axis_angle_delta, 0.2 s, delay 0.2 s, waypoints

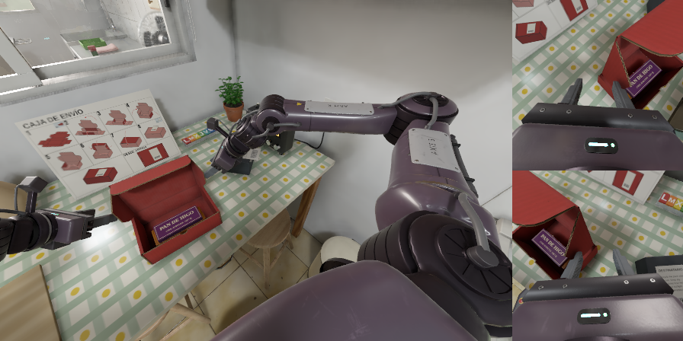R 564 -167 159, 49 47 -74, 71 -70 2, 57. L 558 144 159, 50 -45 -74, -69 -72 -2, 56. Base. Camera 121 -46 591, 58 -39 -72, -56 -83 0

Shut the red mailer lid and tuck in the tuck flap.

right position: 0.8 1.2 0.2; rotation: -0.03 -0.10 0.99 16.9; gripper: 5.7
left position: 0.9 -1.2 0.2; rotation: 0.04 -0.09 -0.99 16.9; gripper: 5.7
base: 0.0 0.0 0.0
